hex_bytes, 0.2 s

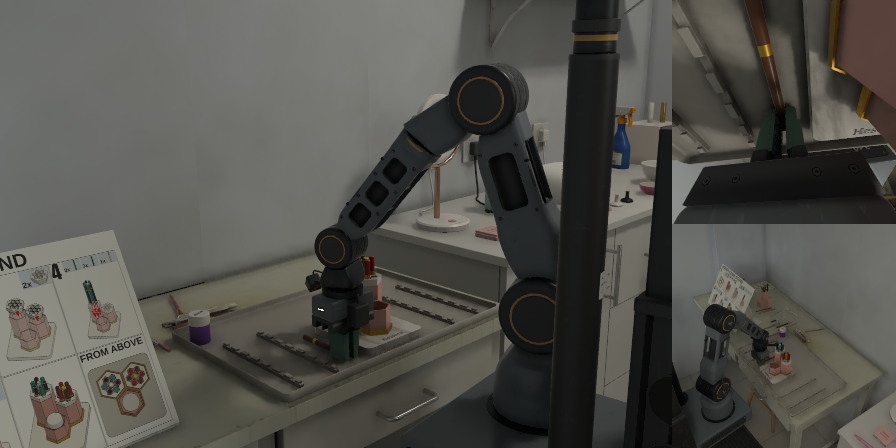R 2 518 1158, 0 100 0, 75 0 67, 9. Base. Camera 537, -1 25 97, 100 2 0

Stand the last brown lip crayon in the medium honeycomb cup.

7FE7CB718800800800EE8800800800
